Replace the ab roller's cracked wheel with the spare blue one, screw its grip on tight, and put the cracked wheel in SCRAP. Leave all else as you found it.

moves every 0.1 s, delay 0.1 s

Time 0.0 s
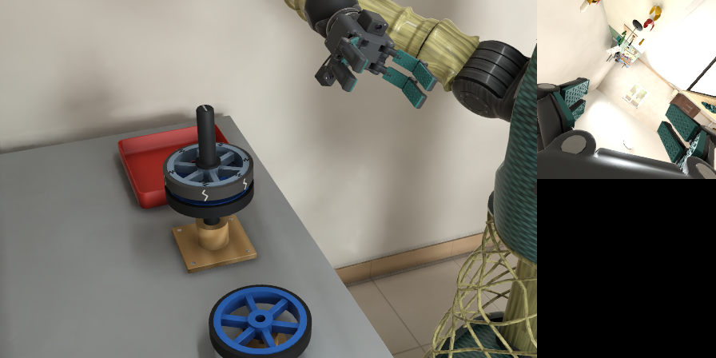C533 R541601462529514405587537533112e507609635

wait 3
Re499497500
hold
R501501499e499494501
Re499493501
Re499491501
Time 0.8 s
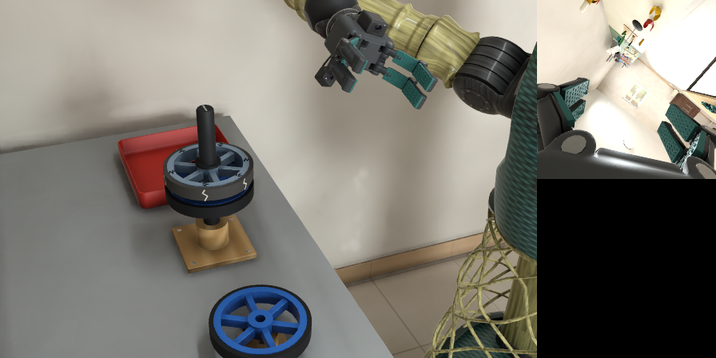C533 R541602462529514406587537533112e507608635

Re499491501
Re498490501
Re498489501
Re498489501
Re498488501
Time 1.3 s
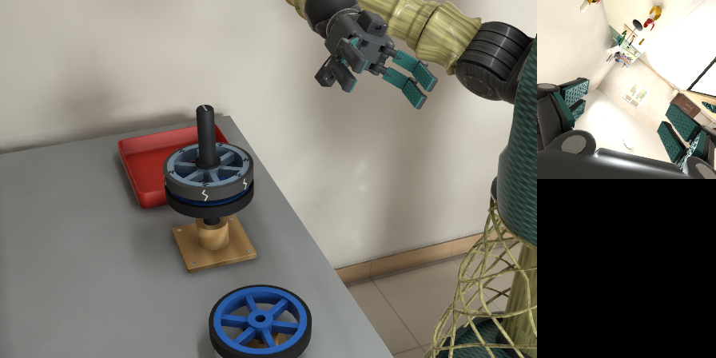C533 R541601462529514405587537533112e506603635

Re498487501
Re498488500
Re498489500
R500500500e498489500
Re498488500
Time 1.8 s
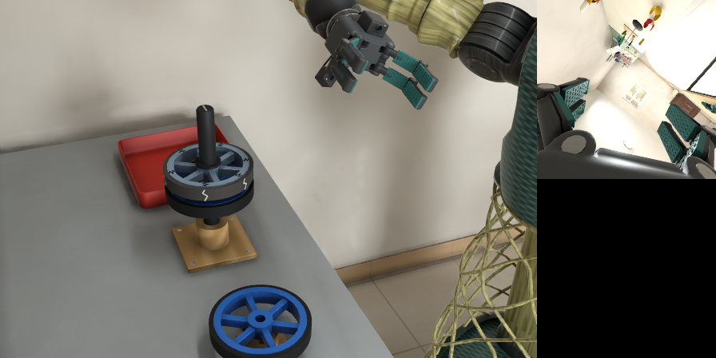C533 R541602462529514405587537533112e505596635

Re498488500
Re497489499
Re497488499
Re497487499
Re497488499
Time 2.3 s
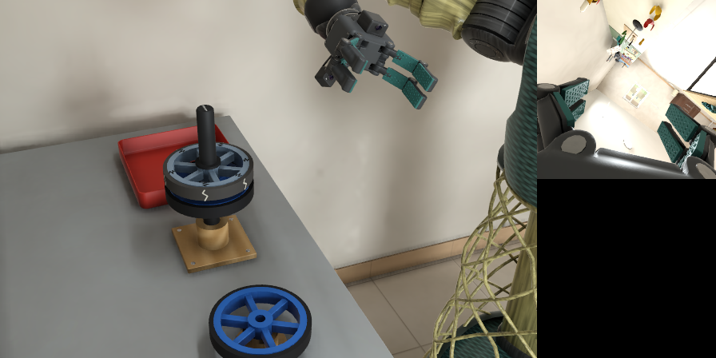C533 R541602462529514405587537533112e503590635

Re497488499
Re497489499
R500499500e498491499
Re498493499
Re499493498
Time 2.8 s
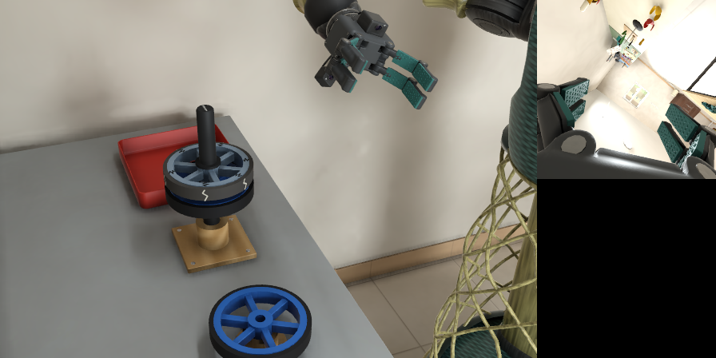C533 R541602462529514405587537533112e502584635

R501499499e498495499
Re499495498
Re499496500
hold
R500499500
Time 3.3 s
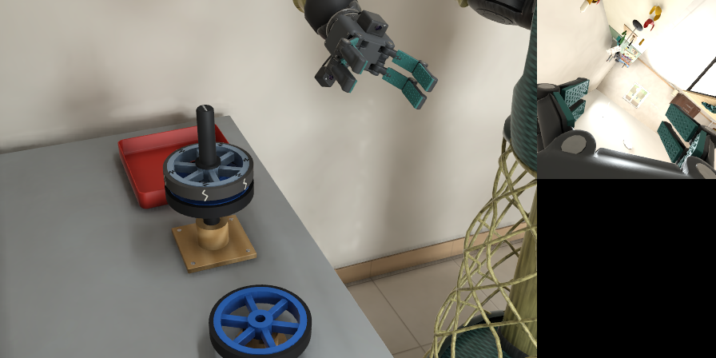C533 R541601462529514405587537533112e501582634

hold
hold
hold
hold
R500502499501500501500
R498505499503499503500
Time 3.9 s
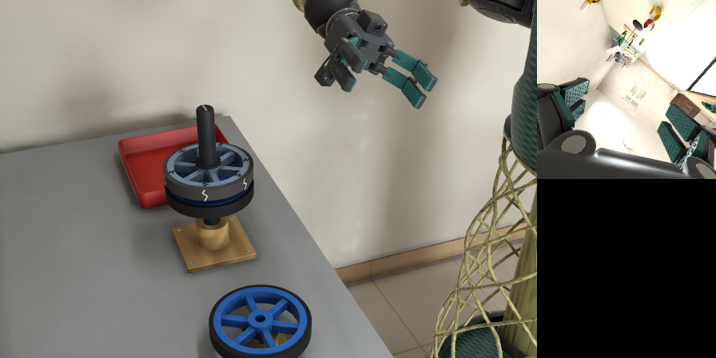C533 R541601462529514406587537533112e501582634

R495509500504498505500
R492512500506497507500
R488516501508496508500
R485519502510496510500
R482522505512495512500e501484496
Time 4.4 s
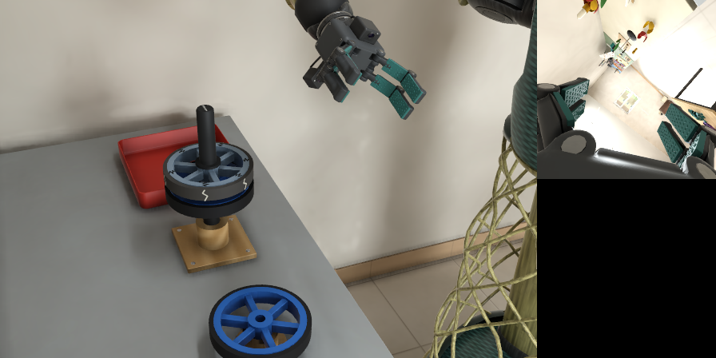C533 R537607463532526409581543540112e501580633

R477523508514495513500
R473525512516495514500
R468526516518495514500e502481495
R463524520519495514500e503477496
R460522525520496515500e504477495
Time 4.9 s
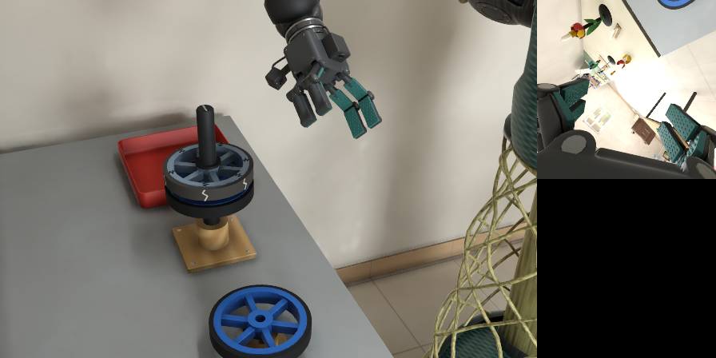C533 R524620468530555423565547559112e502572632

R457519530521496514500e505477497
R454515535521497514500e506478497
R453510538522497513500e507475498
R455505541522498512500
R456501543522499510500
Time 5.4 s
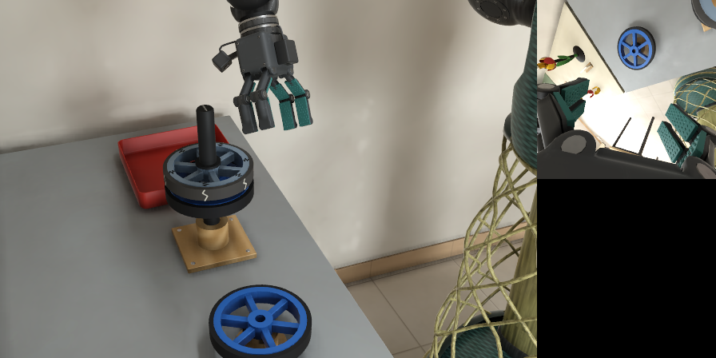C533 R500630486518585450550535579112e505562632

R459497544521500509500
R463494542519500508500
R468491540517501507500
R473490536515501506500
R478489531513501504500
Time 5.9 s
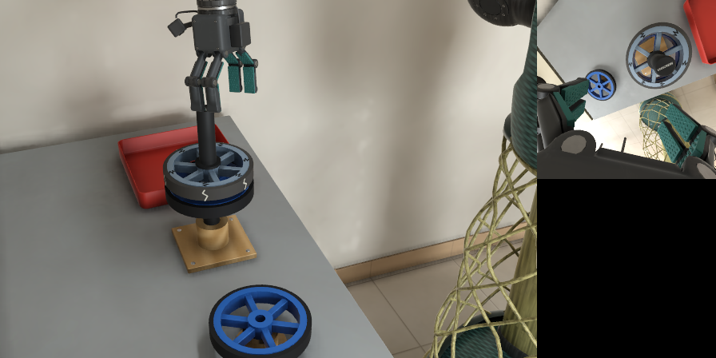C533 R479628509505598483545513588112e509553633

R483490525511501503500
R488493518508501502500
R493496511505501502500
R498498505
hold
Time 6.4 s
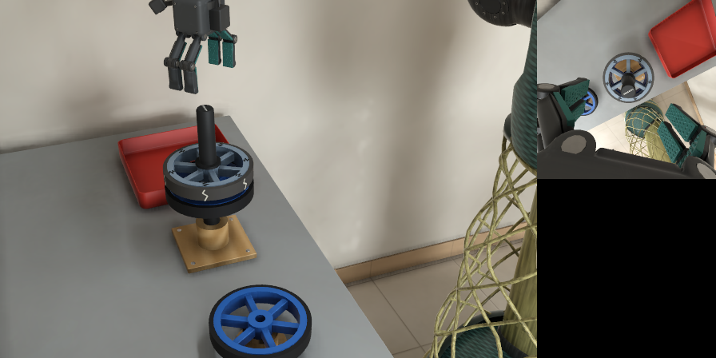C533 R471624521501600499546501589112e511549634

R501499499
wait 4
R501499499
hold
hold
R501499499501500500463
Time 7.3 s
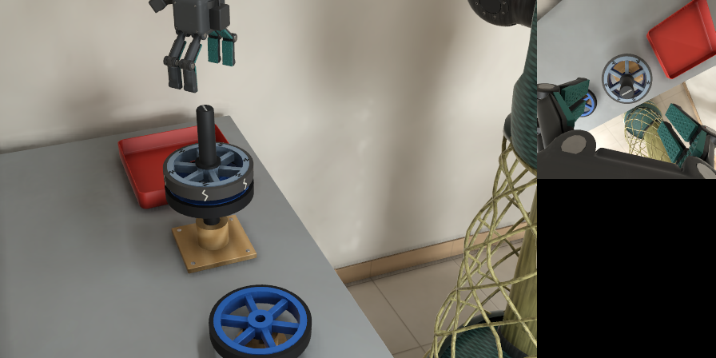C533 R471624521500600500546500589112e511548633

hold
R501500499500500500500
R501500500
hold
R501499500500500500471
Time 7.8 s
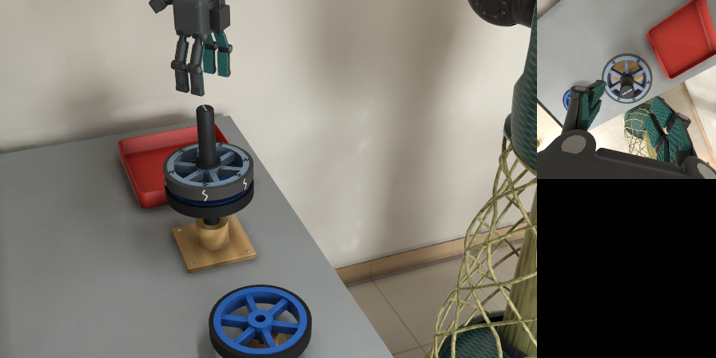C533 R471624521500600500546500589075e511548633

hold
hold
hold
hold
hold
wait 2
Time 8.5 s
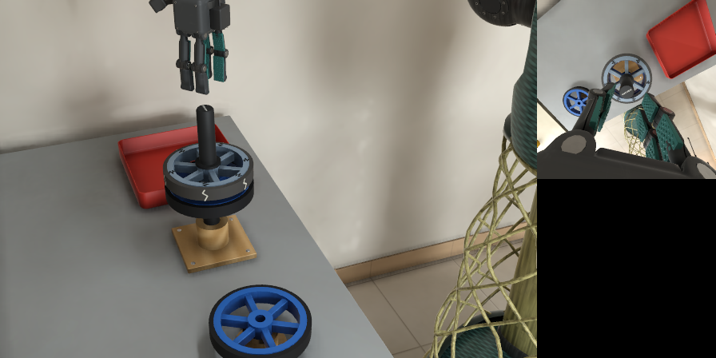C533 R471624521500600500546500589046e511548633

R500507499
R499517499
R499531500e494510498
R499542500e492513497
R500549500e491514495
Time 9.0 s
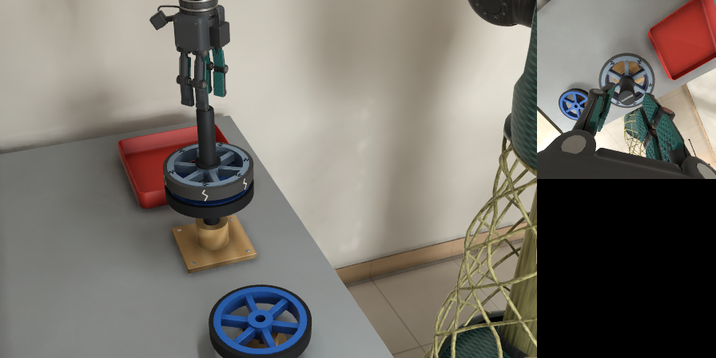C533 R470634521500600500546500589046e510550632

R501550499500500500497e490513493
R501547499e491511494
R501540500499500500497e492510493
R501526500e495507496
R500515499500500501478e497504497
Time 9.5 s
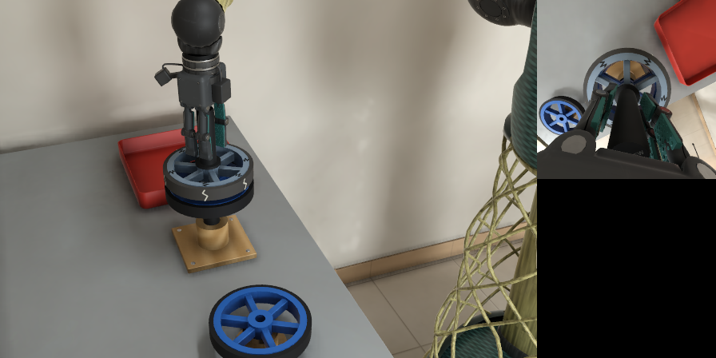C533 R470658521501600500547499589040e505556628

R496516498
R493520496500496500500e493508492
R493522497499478500500e493517498
R493523498498459501500e495519503
R494523499498449501500e497518506
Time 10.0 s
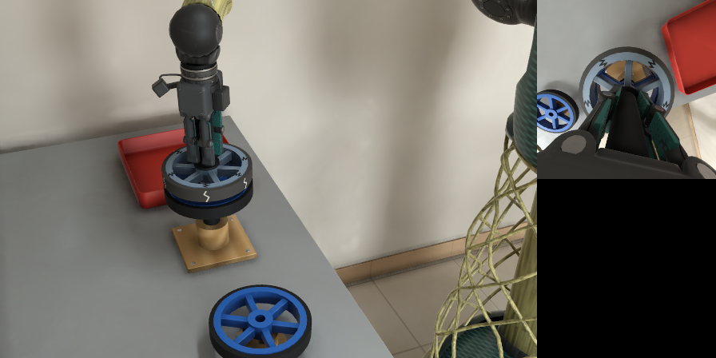C533 R469660521501600502527498596027e502558625

R495523498497447501500e497516505
R495523499497447502500e498516507
R495523500497447502500e499516508
R495523500497447502500e499516508
R495523500497448502500e499515507
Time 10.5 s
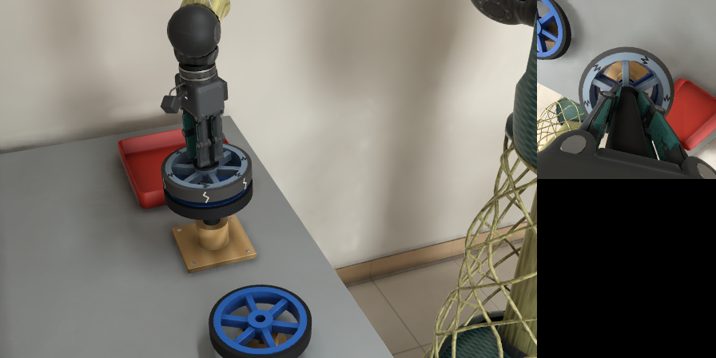C533 R469660520502600503435499576027e501562626

R495523500497447502500e499514507
R495523500496447502500e499515506
R495523500496447502500e499514506
R495523500497448502500e499514507
R495523500497447502500e500514509
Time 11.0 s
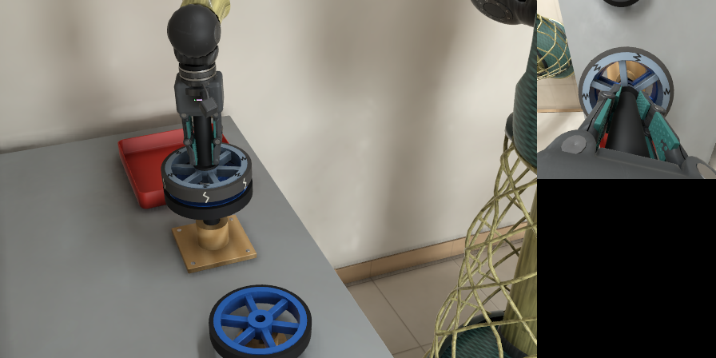C533 R469660520502600503401502489027e501564627

R495523500496447502500e500514507
R496523501496448502500e500514507
R497523501497447502500e500514508
R498523501497446502500e500515508
R498523501497447502500
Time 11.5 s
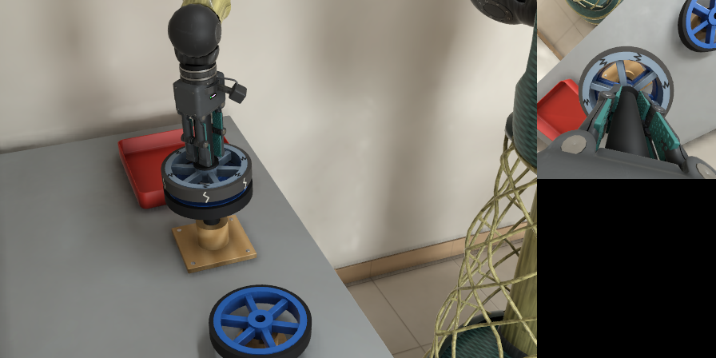C533 R469660520502600503444503417027e501567628

R499523502497448501500
R499523502497447501500e501514509
R500523502497447500500e501515510
R500523502497447500500e501514509
R500523502498450500500e500512506
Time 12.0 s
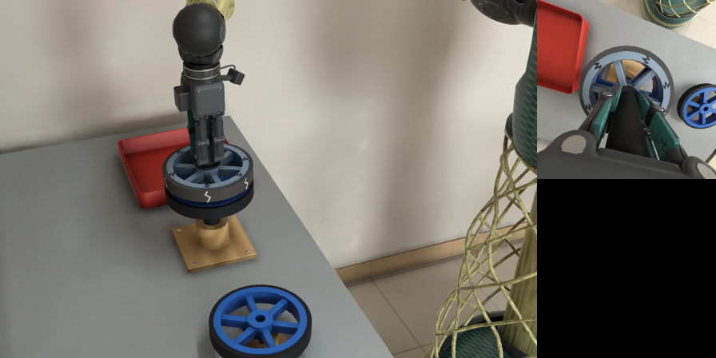C533 R470660521500600502546501411027e501569630

R500523501498468500500
hold
hold
hold
R499510501499499499513
R499500501499503499500
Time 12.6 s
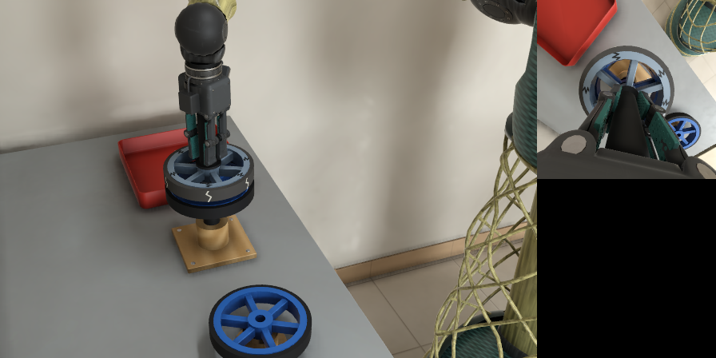C533 R471660521499600501576501435027e502570631

R499498501498521500500
R501498500499541501500e502500505
R502498500499550500500
R501499499500552500500
R500500499500551500500e500496499
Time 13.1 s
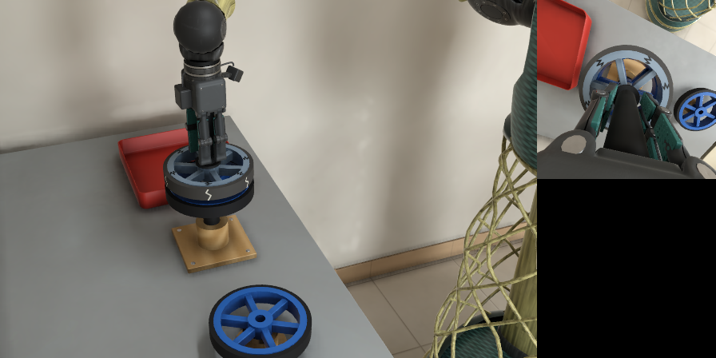C533 R470660522500600500535500406040e503570633

R500500499500551500500
R501500500500552500500
R501500500500552500500e501498501
R501500500500552500500
R500500500500552500500
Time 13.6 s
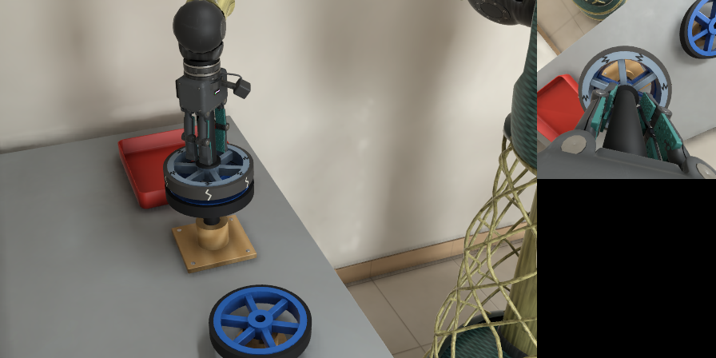C533 R470659521500600500443500418040e503568632

R500500499500552500500e500497499
R501500499500552500500
R501500500500552500500
R501499499500552500500e500496499
R501500499500552500500
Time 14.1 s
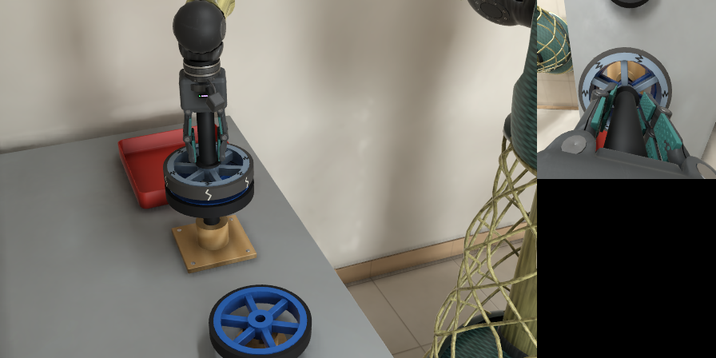C533 R470659521500600500400500501040e503566631

R500501500500552500500
R501500500500552500500e501496499
R501499500500552500500
R501500500499551500500
R500500499499551500500e501494498
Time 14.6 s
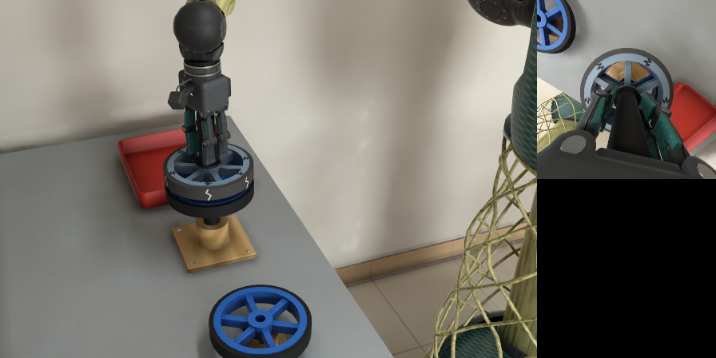C533 R470660522500600500444500583040e503563630

R501500499500552500500e502481491
R501499499500552500500
R501500499500549500500
R501504500500530499500
R500507501500507500478
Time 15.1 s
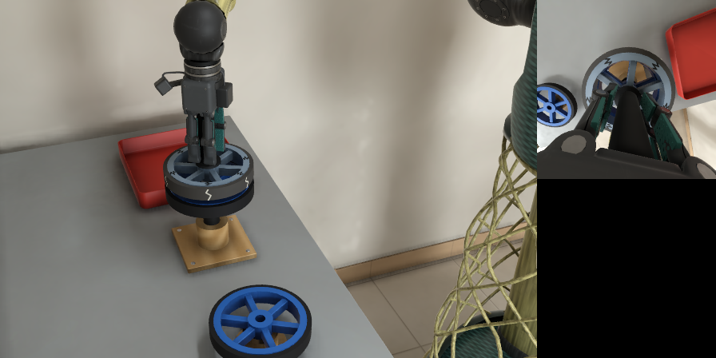C533 R470660521500600500535500594040e504555627

R500506500500480500500
R500506500500459500500e497515505
R499506498499449500500e496524510
R500506500498447500500e498521511
R500506500498447500500e499515509
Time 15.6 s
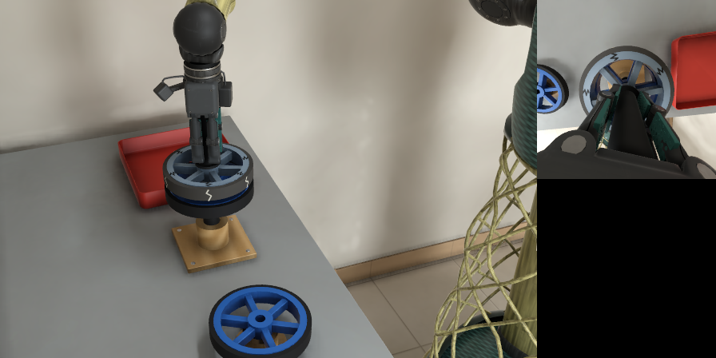C533 R470660521500600502496498600029e503558627

R500506500498446500500e499515507
R500506499499447500500e499512506
R500506499499447499500e499511506
R500506500499447499500e500510507
R500506500499447499500e500510506
